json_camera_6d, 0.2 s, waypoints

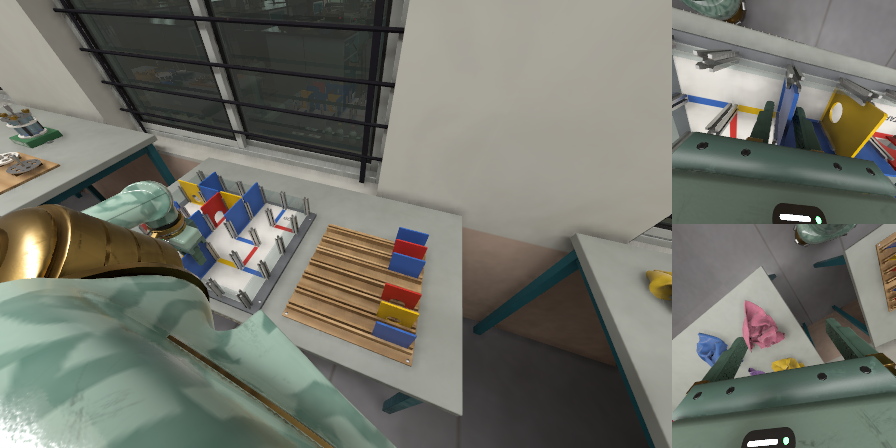R 529 159 34, 0 68 74, -76 -48 44, 110. L -380 92 619, 0 67 74, -94 -26 23, 28. Base. Head 41 48. Camera 592, 0 -67 -74
{"right": {"position": [0.529, 0.159, 0.034], "rotation": [-0.651, 0.559, -0.514, -0.759, -0.482, 0.438], "gripper": 0.110}, "left": {"position": [-0.380, 0.092, 0.619], "rotation": [-0.348, 0.697, -0.627, -0.938, -0.261, 0.230], "gripper": 0.028}, "base": [0.000, 0.000, 0.000], "head": [0.708, 0.831]}

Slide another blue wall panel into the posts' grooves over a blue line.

{"right": {"position": [0.530, 0.159, 0.034], "rotation": [-0.651, 0.561, -0.512, -0.759, -0.481, 0.438], "gripper": 0.110}, "left": {"position": [-0.380, 0.082, 0.606], "rotation": [-0.348, 0.691, -0.634, -0.937, -0.254, 0.239], "gripper": 0.028}, "base": [0.000, 0.000, 0.000], "head": [0.707, 0.831]}
